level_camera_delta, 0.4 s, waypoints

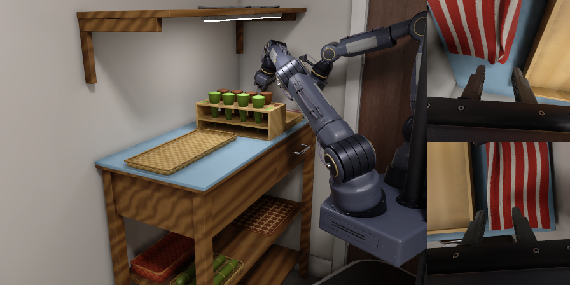R 347 346 1597, -37 88 31, 53 -7 84, 38. L 183 353 1702, -26 92 29, -53 12 -84, 38. Base. Camera 412, -1 30 95, 100 2 0

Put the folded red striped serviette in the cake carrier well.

R500500499500500501500 L499493500500499510500 B500500500
